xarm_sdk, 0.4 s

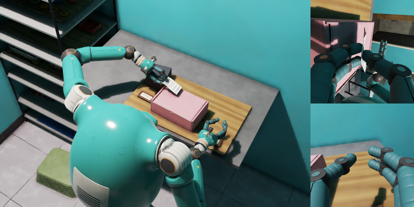R 428 -246 951, 100 -5 -1, -5 -100 -4, 18, tips 0 -18 146, 12 17 147, -12 17 147. L 501 109 974, 7 -91 -42, 2 -42 91, 0, tips 0 7 145, 12 -6 146, -12 -6 146. Base. Camera -665 -614 2354, 55 37 -75, 56 -83 0
right.set_servo_cartesian([427.8, -245.9, 950.7, -108.6, -87.3, -74.1])
right.set_gripper_position(119)
right.move_thumb(0.0, -17.9, 146.0)
right.move_index(11.5, 17.0, 146.5)
right.move_middle(-11.5, 16.7, 146.7)
left.set_servo_cartesian([500.6, 108.6, 974.4, 114.8, -0.4, 4.0])
left.set_gripper_position(0)
left.move_thumb(0.0, 6.9, 144.8)
left.move_index(11.5, -6.4, 146.3)
left.move_middle(-11.5, -6.4, 146.1)
base.move(0.0, 0.0, 0.0)

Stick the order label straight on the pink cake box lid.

right.set_servo_cartesian([427.9, -246.0, 950.8, -108.4, -87.3, -74.3])
right.set_gripper_position(120)
right.move_thumb(0.0, -18.0, 146.0)
right.move_index(11.5, 17.1, 146.5)
right.move_middle(-11.5, 17.3, 146.6)
left.set_servo_cartesian([473.5, 38.5, 971.2, 114.8, -0.3, 0.4])
left.move_thumb(0.0, 0.2, 141.9)
left.move_index(11.5, -1.4, 144.3)
left.move_middle(-11.5, -1.9, 143.9)
base.move(0.1, 0.0, 0.0)
